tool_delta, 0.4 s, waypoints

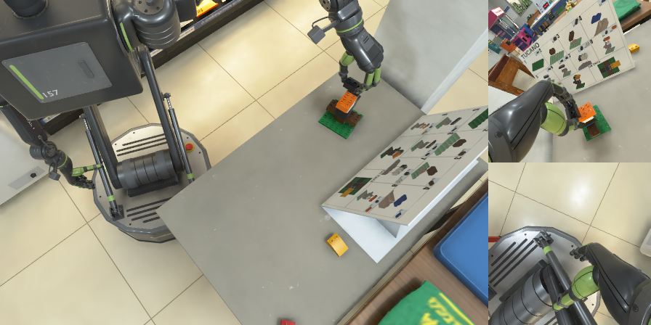R -597 1244 492, 75 63 21, -51 74 -44, 96, tips 15 -12 123, 21 106 124, 4 106 125, -13 107 122, -28 104 102. L 256 701 521, 0 100 -4, -78 2 62, 26, tips 15 -26 124, 24 -67 126, 7 -67 125, -10 -43 56, -22 -42 51. Base. Camera 1624, -1 92 40, 100 2 0

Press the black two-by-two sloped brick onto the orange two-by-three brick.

R500500500t500500500i500500500r500500500 L489492514501500499485t502479494i498513496m499511496r500500500l500500500 B500500500
